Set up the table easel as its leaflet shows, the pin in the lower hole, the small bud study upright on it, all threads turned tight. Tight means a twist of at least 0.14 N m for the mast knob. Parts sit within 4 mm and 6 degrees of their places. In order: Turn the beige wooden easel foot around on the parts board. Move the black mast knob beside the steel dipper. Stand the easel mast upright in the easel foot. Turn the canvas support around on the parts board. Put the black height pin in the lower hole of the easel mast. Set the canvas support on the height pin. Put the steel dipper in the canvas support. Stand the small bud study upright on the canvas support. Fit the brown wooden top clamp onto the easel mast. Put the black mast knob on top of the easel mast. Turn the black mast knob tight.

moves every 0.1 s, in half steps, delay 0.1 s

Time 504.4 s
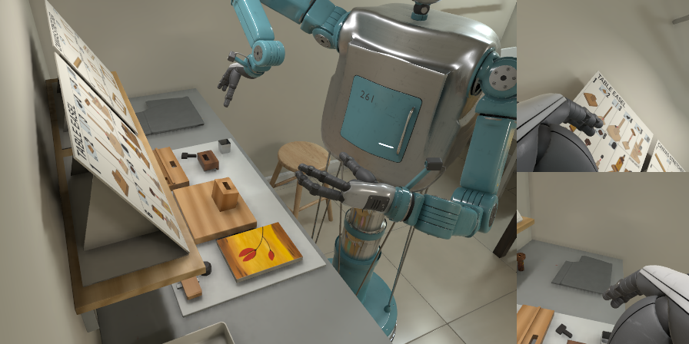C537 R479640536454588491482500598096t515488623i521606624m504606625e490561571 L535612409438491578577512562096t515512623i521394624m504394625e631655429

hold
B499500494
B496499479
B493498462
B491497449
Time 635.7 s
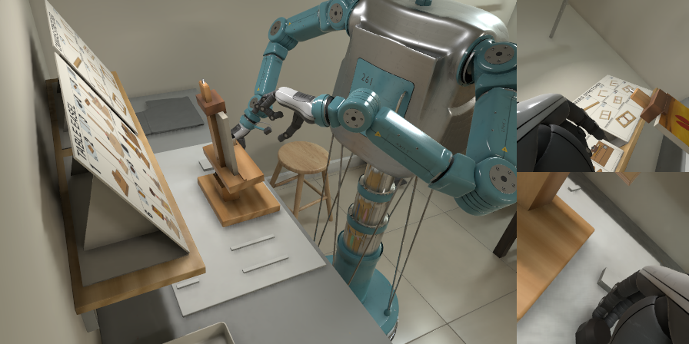C537 R485719563500600500406500467034t515521625i521570626m504572626e528619619 L510617454450582529571558459048t515496624i515411625m506456574e612617402

Rt500504499i499495499m500498499
Rt501514496i499489497m500496498
Rt502521494i499486496m500495498
R500496500t502517496i500488497
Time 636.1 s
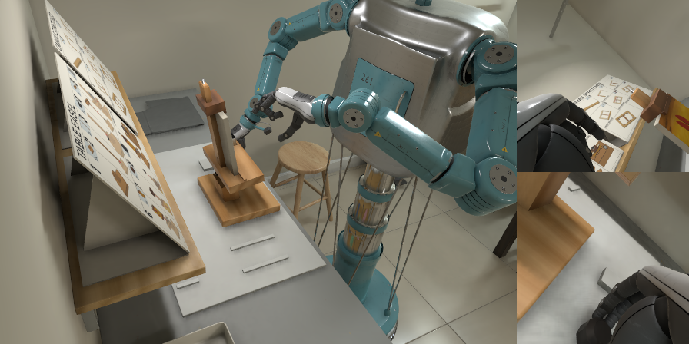C537 R485719563500600500406500467029t515524624i521568625m504569625e528619619 L510617454450582529571558459048t515496624i515411625m506456574e612617402

R500474498t502516496i500487497m500494499
R500446496
R501418492t502515497i499488497
R501402490500498500500t501513497i499489497m501496498
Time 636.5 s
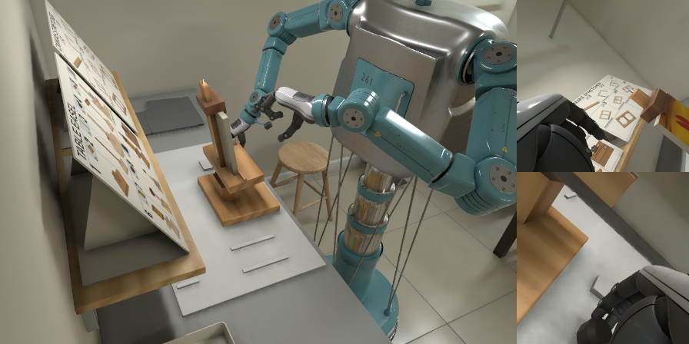C537 R485711563500600500406500467028t515525624i522568625m504568625e527615621 L510617454450582529571558459048t515496624i515411625m506456574e612617402

R495394487500490498500t501512497i499490497
R487394485498482496500i499491498m500497499
R478398482498474496500t501511498i499492498
R472404481498468496500
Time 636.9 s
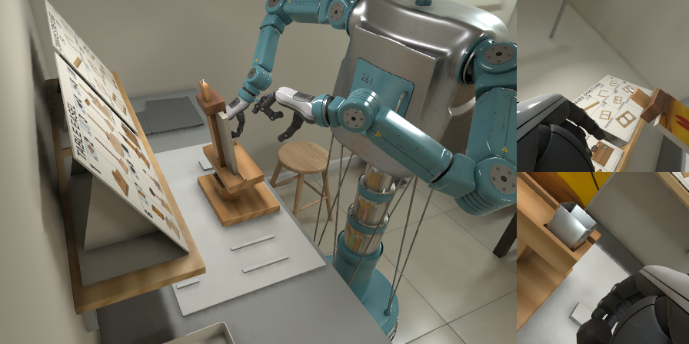C537 R484689560501600500409501459029t515524624i522567625m504568625e525599626 L510617454450582529571558459048t515496624i515411625m506456574e612617402

R468408481498464496500
R466410481498464496500
R464410481498464496500
R464410479498462496500t501510498i499493498m501498499
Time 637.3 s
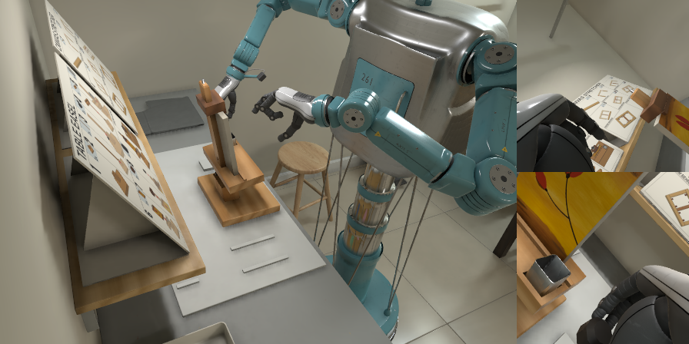C537 R477669556504600500422502437029t515524624i521568625m504568625e524586627 L510617454450582529571558459048t515496624i515411625m506456574e612617402

R466410479499462494500t501509498
R466412479499462494500
R466412479496462496500t501510498
R468410479496462496500t501512497i500491498m500497499
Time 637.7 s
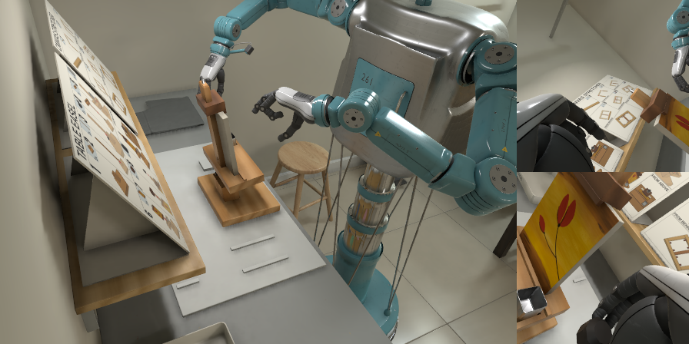C537 R469650551507600500442504418029t515523624i521568625m504568625e524585627 L510617454450582529571558459048t515496624i515411625m506456574e612617402

R468410479498462496500t501514497i500490498m500496499e459550460
R466412479498462496500e449548445
R466412479498462496500
R468414477501462494500
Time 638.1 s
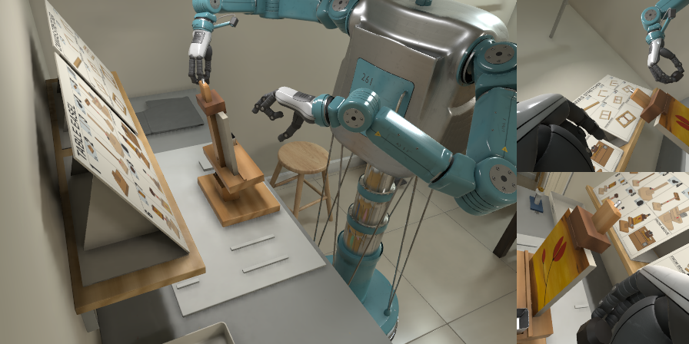C537 R462631547510599500467503406029t515524624i522567626m504568625e516594619 L510617454450582529571558459048t515496624i515411625m506456574e612617402

R475420470500462496500t502512497i499491497m500497499
R480428460500462496500t502511498i499492498
R489436447500464496500t502510498
R496444435500464496500t501511498
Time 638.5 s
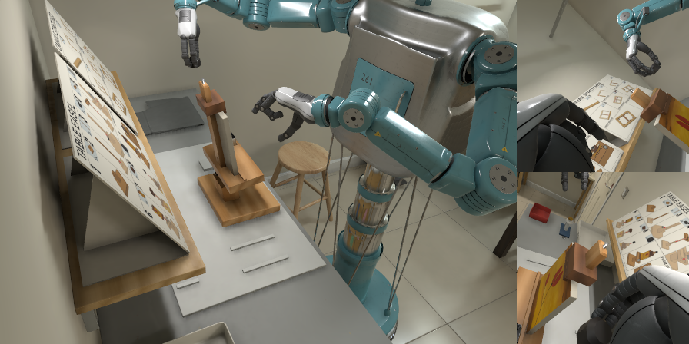C537 R457614539513599502495503400029t515524624i522567625m504568625e503597600 L510617454450582529571558459048t515496624i515411625m506456574e612617402

R507458420498464496500
R516470409498464496500
R523478402498464496500e482466412
R527484398498468498500e487464419
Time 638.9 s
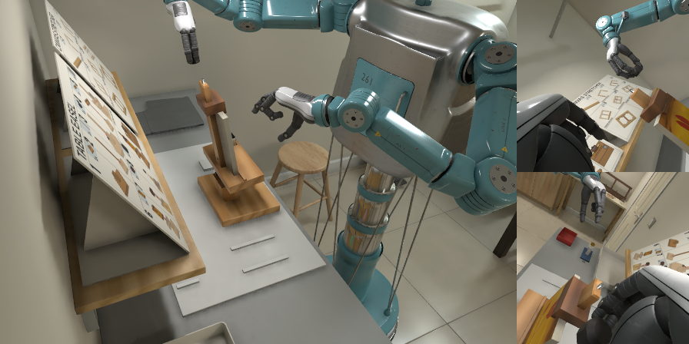C537 R460606522515599505522502402029t515524624i522568626m504568625e496591579 L510617454450582529571558459048t515496624i515411625m506456574e612617402

R527492408498474498500
R525502424500480498500
R519510448
R513514467498498500500
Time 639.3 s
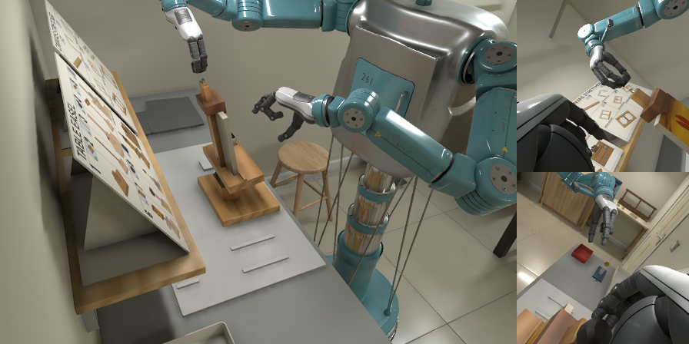C537 R465605504516598508539501408029t515524624i522568626m504568625e494586563 L510617454450582529571558459048t515496624i515411625m506456574e612617402

R505510484498500500500
hold
hold
hold
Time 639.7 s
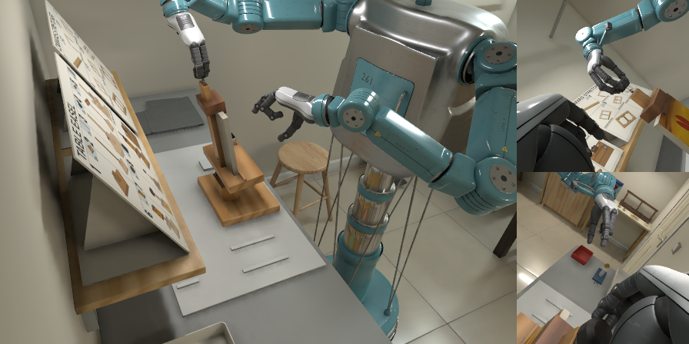C537 R467606501516598507540500408029t515524624i522568626m504568625e495587560 L510617454450582529571558459048t515496624i515411625m506456574e612617402

R502506502500500498500
R506512505500500496500
R506516505
R502514502500502498500
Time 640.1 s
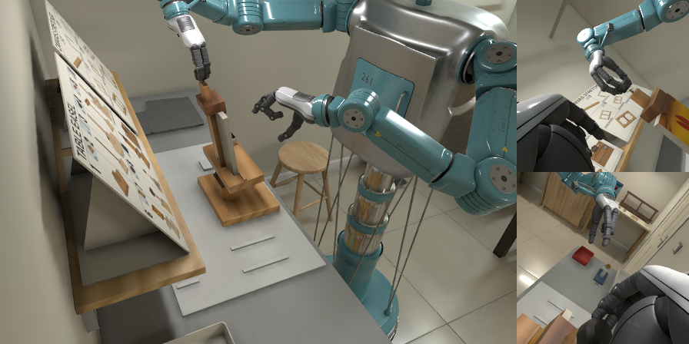C537 R467608502518598508540500408029t515524624i522568626m504568625e495588561 L510617454450582529571558459048t515496624i515411625m506456574e612617402

R500510500
hold
Rt501510498m500498500
hold
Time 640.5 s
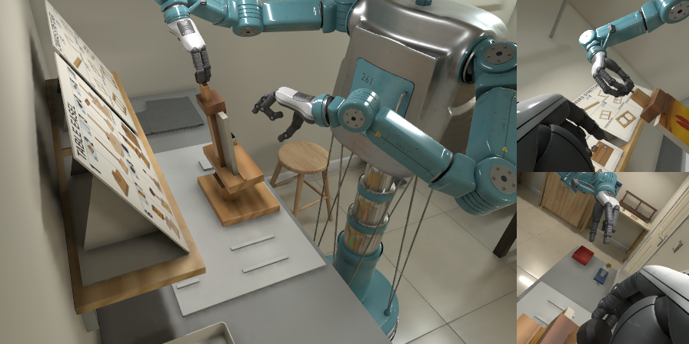C537 R467610502518598507539500408029t515524624i522568626m504568625e495590562 L510617454450582529571558459048t515496624i515411625m506456574e612617402

hold
R502502500
R502506500
R502508500500506500500
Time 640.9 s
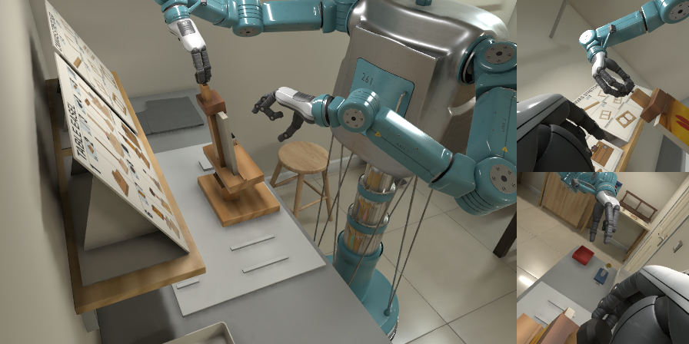C537 R468610502518598508539500408029t515524624i522568626m504568625e495590562 L510617454450582529571558459048t515496624i515411625m506456574e612617402

R500504500504520502500t501509498i499493498
R500502500512556505500t501508498
R500502498518590506500
R500502498519606508500t501510498
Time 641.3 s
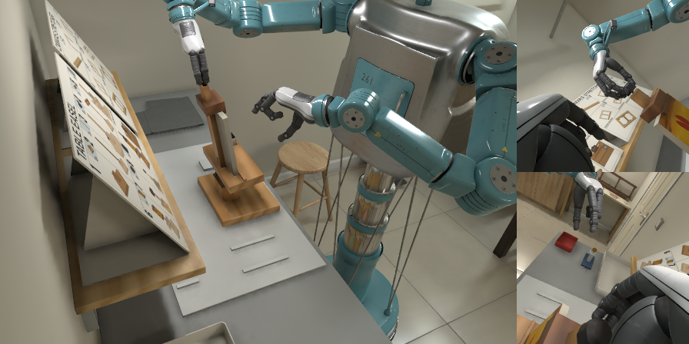C537 R468611501518598508511506401029t515523624i521567625m504568625e495593567 L510617454450582529571558459048t515496624i515411625m506456574e612617402

R498502498519608508500t502512498i499492498
R498502496519608508500t502514497i499491498m501497499
R498502496519610508500
R496502496519610508500e494476473
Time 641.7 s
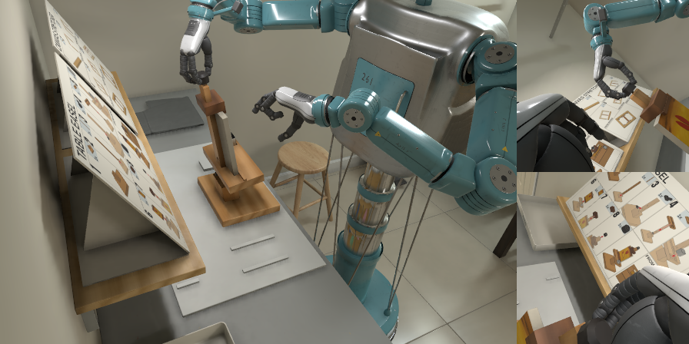C537 R467611501518598508438518424029t514524624i521567625m504568625e495593576 L510617454450582529571558459048t515496624i515411625m506456574e612617402

R496502498519610508500e494464459
R498502498519610508500e495442447
R498502498519610508500e500426440
R496504500519610508500t502512498e504420430
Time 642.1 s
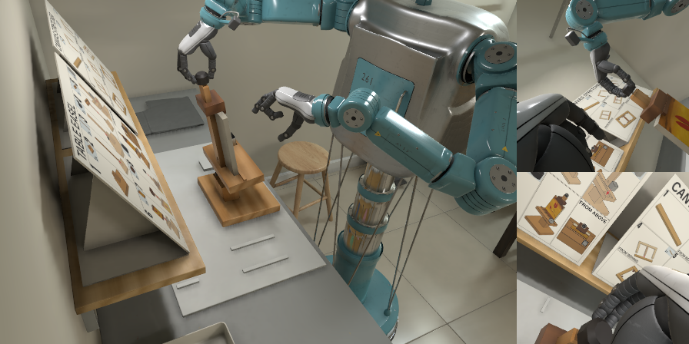C537 R467611501518598508402519495029t514523624i521567625m504568625e494585568 L510617454450582529571558459048t515496624i515411625m506456574e612617402

R496504500520608506500e517410419
R498504502522608506500e531408408
R498504504521606508500e541422399
R498502504517588508500t503511498i500493498m500498500e542448410
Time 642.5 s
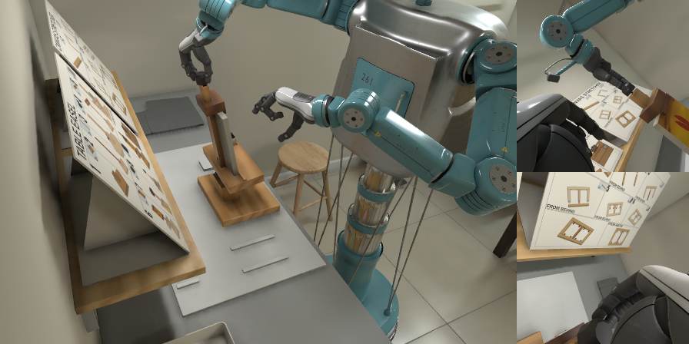C537 R466611501519598508428508569029t514523624i521567625m504568625e498567551 L510617454450582529571557459048t515496624i515411625m506456574e612617402

R498502504512566505500e537472425
R500504504510554505500t503510498i500494498e535486429
R500504502510550505500t503509498m500498499e537500427
R498502498506534503500i499494499m500499499
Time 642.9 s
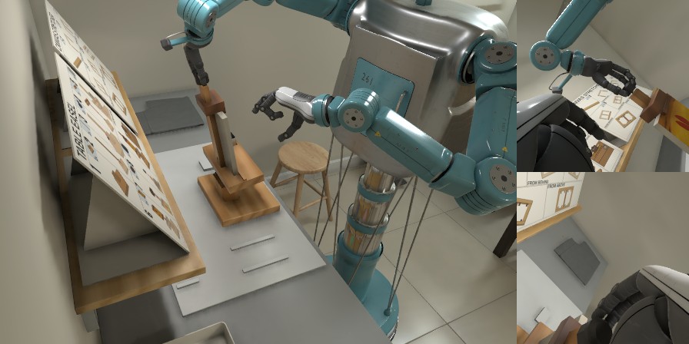C537 R466611502518598508469498595029t515523624i522567625m504568625e507559534 L510617454450582529571558459048t515496624i515411625m506456574e612617402

R498500498t502511498i499493499m500498499
Rt502513497i499491498m500496499
Rt502514497i499490497
Rt503513497
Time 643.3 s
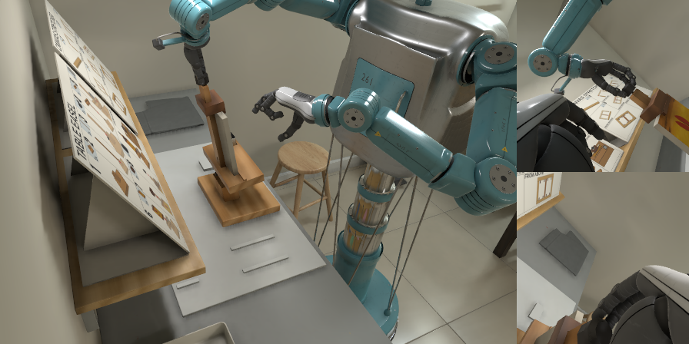C537 R466611502518598508479496598029t515524624i521567625m504568625e510560528 L510617454450582529571558459048t515496624i515411625m506456574e612617402

R500502500t502510498i500493498m500498499
R502500500498494500500t501504500i500497500m500499500 L500500500
R504500498496486500500t500499500i500501500m500501500
R502500498492458497500t500499500i500501500m500501500e487466549
R500500498486426495500t499498500i500502500m500502500
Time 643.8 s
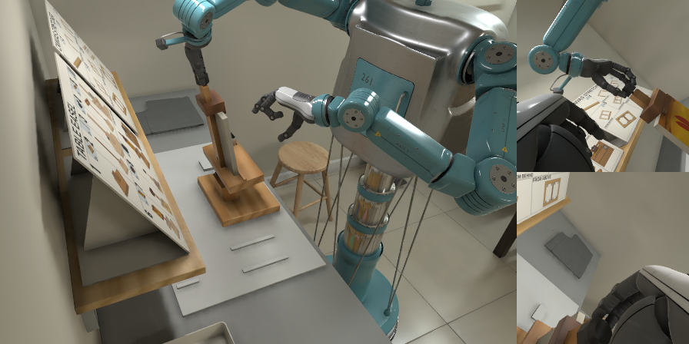C537 R466611501518598507471498596031t515522624i521568625m503569625e509558530 L510617454450582529571558459048t515496624i515411625m506456574e612617402

R500498498481404492500t499498500i500502500m500503500
R502498500481394492500t499495500i500506500m500506500
R504500500481392492500t500496500
R504500498479392492500t500498500e488490613
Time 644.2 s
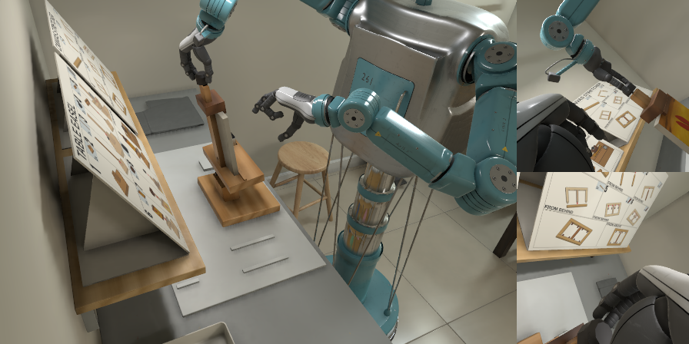C537 R466611501518598508416511553039t515519624i521572625m503573625e506549549 L510617454450582529571558459048t515496624i515411625m506456574e612617402

R504500500479392490500i500502500m501501500
R504500500479390490500
R502502502479390492500e489540595
R500502502479392492500
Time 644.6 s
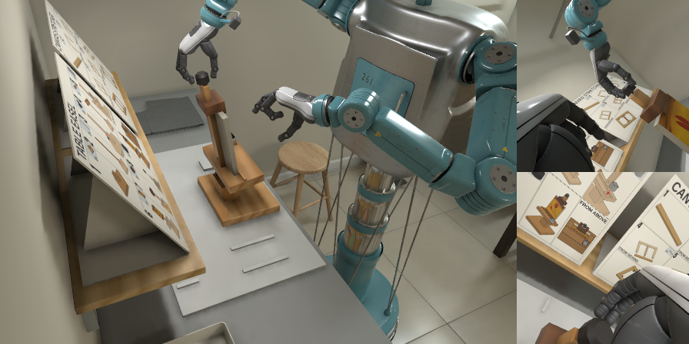C537 R467611501518598508405520474042t515518624i521575625m504576625e502550572 L510617454450582529571558459048t515496624i515411625m506456574e612617402

R500500502481392490500
R500500502481394492500e481574532
R500502502481396492500e479582510
R500504504481396492500
